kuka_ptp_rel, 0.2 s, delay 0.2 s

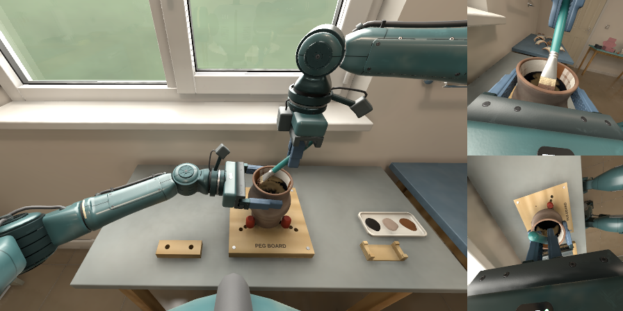R joints 114 35 -103 104 110 -87 160, 432 -127 242, -1 0 -100, -100 7 1, 11. L joints 52 29 -73 95 135 -30 101, 434 -97 150, -1 -99 -12, -100 1 0, 93. Torso joints 320. Base. Head 0 40. Camera 115 0 518, 77 0 -64, 0 -100 0

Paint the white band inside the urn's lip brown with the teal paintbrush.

R: PTP_REL {A1 -0.46, A2 1.46, A3 0.84, A4 1.37, A5 -0.36, A6 -0.65, A7 -6.67}
R: GRIP(0.3)
L: GRIP(82.9)
